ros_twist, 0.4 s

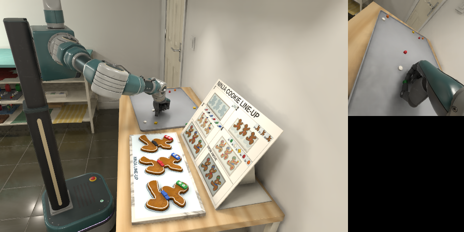R 441 -254 1, -1 0 -100, 67 74 0, 2, tips 18 34 106, 19 57 108, 7 44 71, -10 41 63, -21 40 57. Base. Camera -67 -1187 554, 48 74 -46, 85 -52 5

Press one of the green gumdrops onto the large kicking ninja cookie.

twist: {linear: {x: 0.000, y: 0.002, z: 0.009}, angular: {x: 0.00, y: 0.00, z: 0.00}}
gripper: {position: 0.000}
thumb: {thumb_x: 0.000, thumb_y: 0.000, thumb_z: 0.000}
index: {index_x: 0.000, index_y: 0.000, index_z: 0.000}
middle: {middle_x: 0.000, middle_y: 0.000, middle_z: -0.011}
ring: {ring_x: 0.000, ring_y: 0.000, ring_z: -0.010}
little: {little_x: -0.001, little_y: 0.000, little_z: -0.004}
cmd_vel: {linear: {x: 0.000, y: 0.000}, angular: {z: 0.000}}
